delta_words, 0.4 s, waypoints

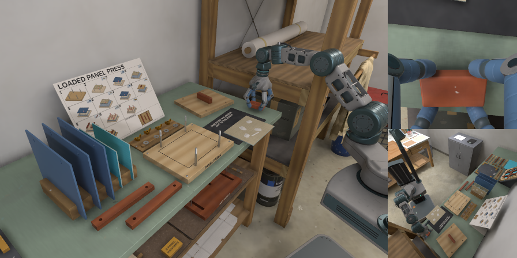R 343 633 1244, 0 100 0, -23 0 97, 62, tips 0 -40 156, 41 0 157, 0 41 157, -41 0 157. Base. Camera 666, 1 54 84, 100 -2 0

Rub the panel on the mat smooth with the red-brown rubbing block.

R left 28 up 17 near 83 tipaway 0 close 15t500522492i465500485m500465484r535500484 B500500500
